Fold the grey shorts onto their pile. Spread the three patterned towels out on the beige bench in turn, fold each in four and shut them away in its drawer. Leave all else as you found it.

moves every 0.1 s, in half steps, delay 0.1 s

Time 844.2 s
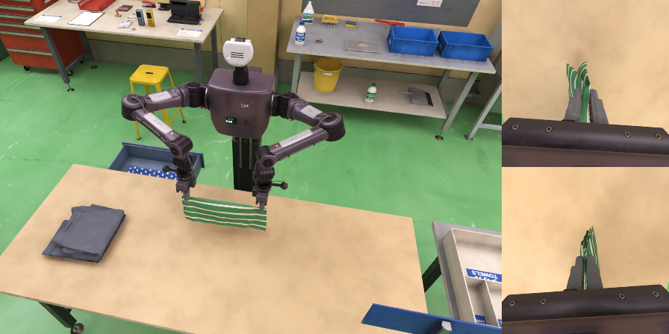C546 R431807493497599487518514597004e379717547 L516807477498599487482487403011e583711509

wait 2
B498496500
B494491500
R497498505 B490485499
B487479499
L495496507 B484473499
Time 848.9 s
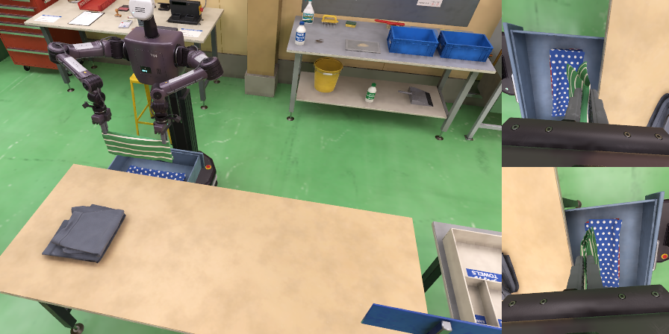C546 R305807609497599487522514597004e254717665 L390807590497599487478487403011e458712619

hold
hold
hold
hold
hold
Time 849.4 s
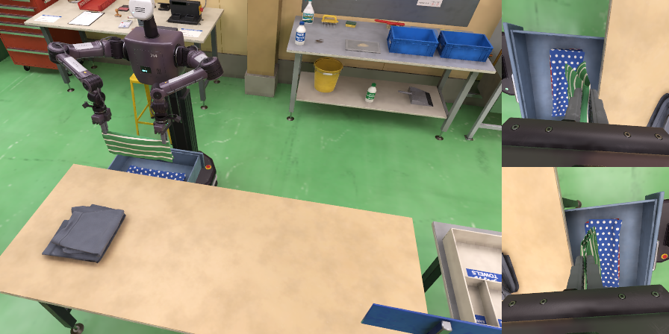C546 R305807609497599487522514597004e254717665 L390807590497599487478487403011e458712619

hold
hold
R504532491494500501500 L503532495494500501500
R506566480486498503500 L507566486486498503500
R506578474484498504500 L508578480484498504500
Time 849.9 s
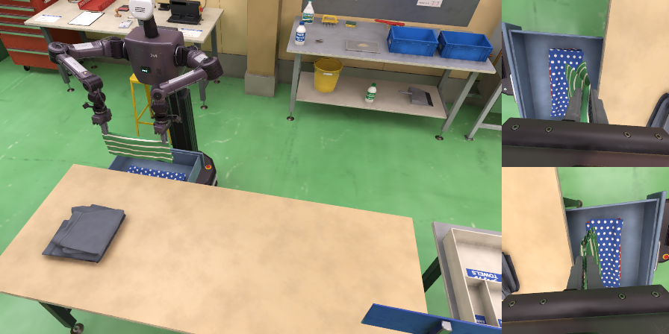C546 R305812608496599484522517596004e255721663 L390812589497599484479484404011e458715618

R504574472484498504500 L506574480484498504500
R503572477484498504500e509534484 L504572483482498504500e490532490
R501568477482498502500e509534486 L502568481482500504500e490534490
R497566476480500503500e508538488 L497566478482500504500e496554491
R496568474480500503500e510542490 L497568476482500504500e499562496
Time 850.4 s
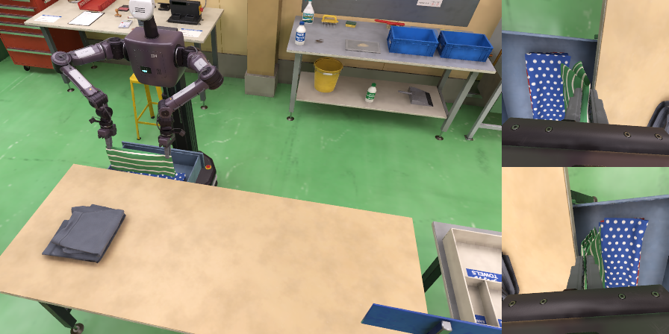C546 R306831601494596471519529594004e257728659 L391831583494595471481470407011e457723616

R495568470481500504500e511542487 L496568472482500504500e493560495
R493564471481500504500e514542489 L493564471481500504500e494560499
R495556477480500503500e512538491 L493556477481500504500e492552502
R496548484482500502500e511536495 L494548485482500504500e490542500
R498538490486500503500e504538501 L496536491486500503500e495538503
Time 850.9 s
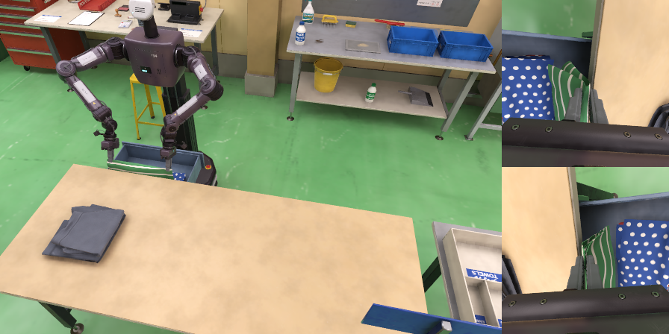C546 R305849593491589455518546587004e260739657 L390849576491589455482454413011e456739615

R499530496492500502500e502538508 L499528496492500502500e501536506
R500524500494500501500 L502524500496500501500e497528505
R498522502494500501500 L500522502496500501500
R502522508 L499522506
R504522516 L504522516
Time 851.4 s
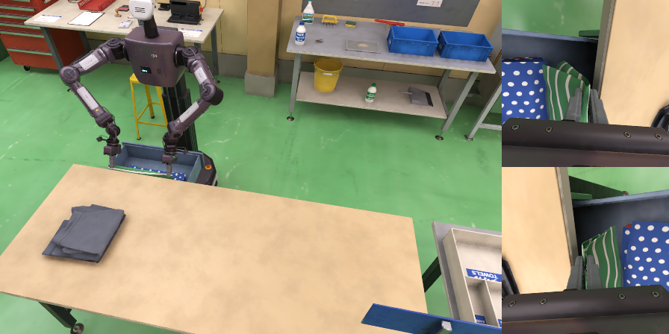C546 R304858592489585448517553583004e261747657 L389858574490585448483447417011e455747616

R506520525e496520511 L506520527
R506518534e492526520 L506518536e508520508
R507520539 L507520539e514528515
R509522541 L509522541
R509526541504500499500 L509526541502500500500
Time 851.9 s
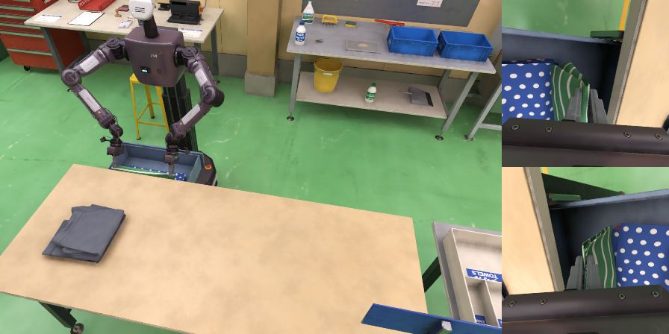C546 R306865600489585448517553583004e260753661 L391865582490585448483447417011e457753619

R507530541508500498500 L509528541506500499500
R507530541508500498500 L508530543510502498500
R508532545508500498500e501524512 L508532543510502498500
R508532543508500498500e498530519 L508534543508500498500
R507532541508500498500 L507532541508500498500
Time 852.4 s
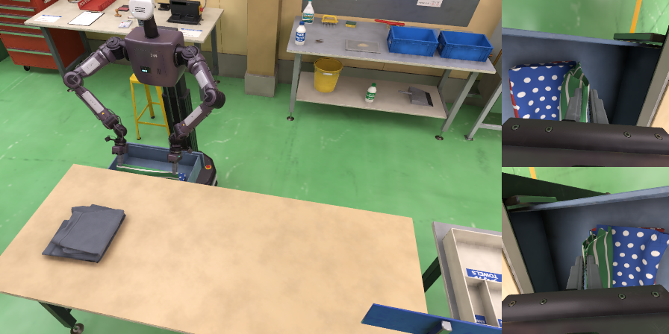C546 R308874611490588454518547587004e260759664 L393874594491588454482453413011e457758621

R507530539510500498500 L509530539510500498500e506526515
R508530535510500498500 L508530535510500498500
R508530533510500498500 L508530535510500498500
R508530533512500497500 L507528531510500500500
R505528532512500497500 L507528531512500499500
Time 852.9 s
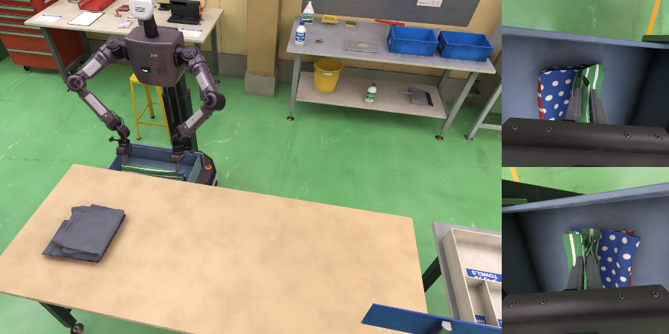C546 R310882620492592462519539590004e261763665 L395882603492592461481461410011e457763623

R505524530510500498500 L504524528510500498500
R502514516506500499500 L502514518506500499500
hold
hold
R500498502
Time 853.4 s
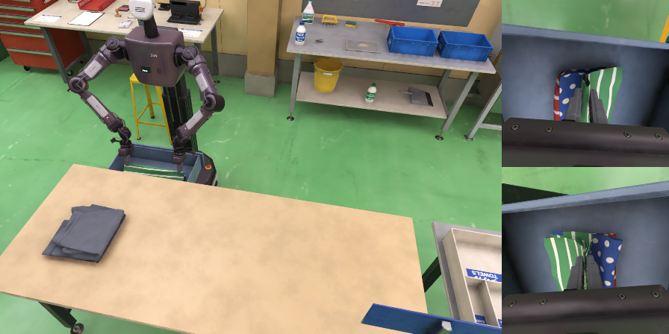C546 R311887625494595468519532593004e263766666 L396887608493595468481468407011e456765624

hold
hold
R500498500 L502500500
L502500498
hold
R500500500
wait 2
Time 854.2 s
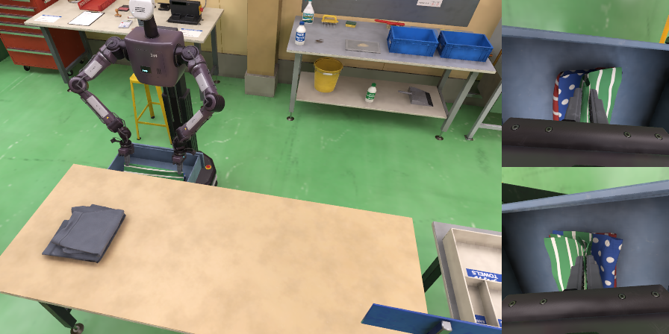C546 R311887625494595468519532593004e263766665 L396887608493595468481467407011e456765624

R500498502
R502502508502500500500 L501502506502500500500
R504512516504500499500 L504512516504500499500
R504518519506500499500 L503518522506500499500
R503518522508500498500 L503518524508500498500
R503518524508500498500 L505518521508500498500
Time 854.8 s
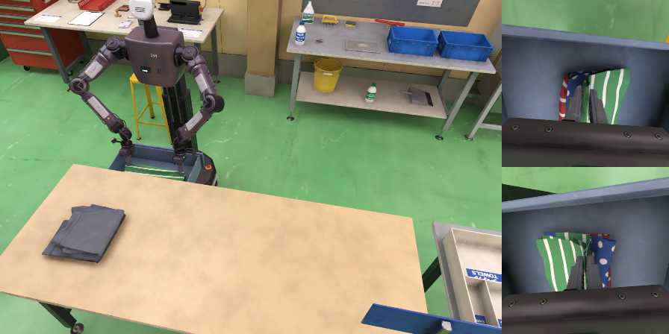C546 R312891629494596472519528594004e264768666 L397891612494596473480472406011e455767625

R505520521508500498500 L505520521508500498500
R504514516506500499500 L504514518
R502506510 L502504508
L500500502
hold
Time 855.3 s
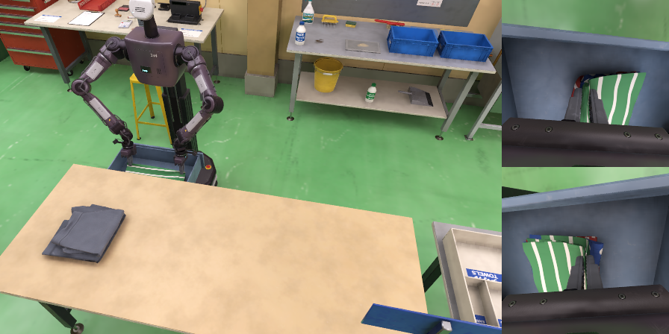C546 R313894632495597476520524595004e265770666 L397894615495597476480475405011e454769625

hold
R500498502500500500510 L500498502502500500506
L500498502502500500510
R500498502502500500500 L500500502502500500504
R500500502502500500518 L500500502502500500511
R500500502
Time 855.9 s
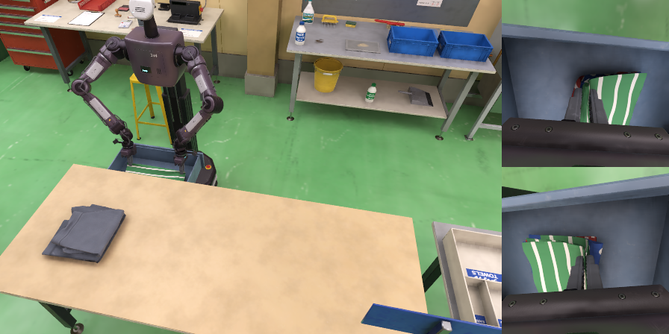C546 R313894632496597477519524595004e265770666 L397894615495597477480477405015e454769625

R501498504502500500508 L501498504502500500505
R502496510508500498500 L502496510508500498500
R503494514514500497504e504494489 L504494516512500497515
R502492518516500498500 L504492518514500497500
R502488518516500498500 L504488518516500496500
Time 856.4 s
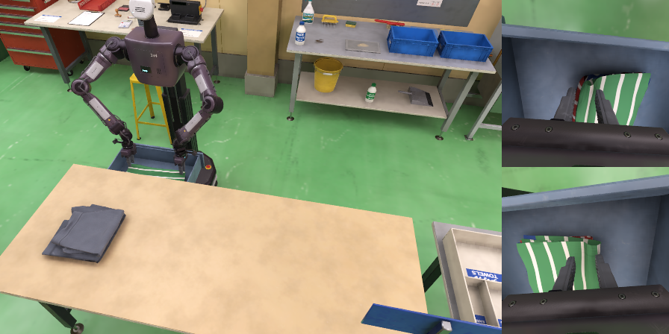C546 R313893634497599484520516597030e265769665 L398893617497599484480484403030e454769625

R503484514512500497500 L503484514512500497500
R502478510508500498504 L502478510508500498504e498486492
R502472508506500499500 L500472508508500498500
R501468506506500499500 L499468506506500499500
R499458506 L501458506
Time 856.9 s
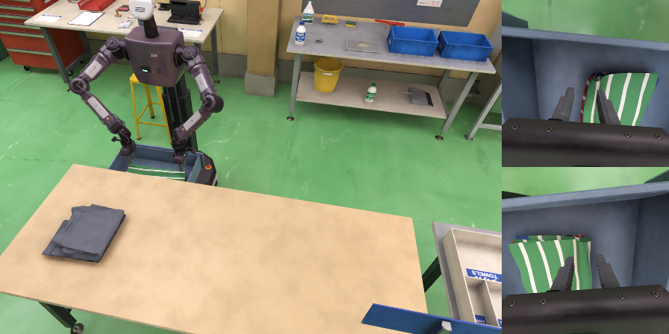C546 R314888637499600493520507598034e264766664 L398888620499600493480493402034e455766624

R501448504 L503448505
R501436504 L501436504
R501424504 L501424504500500500503
R501414504e478456501 L500412502e521456493
R501414504 L500414502
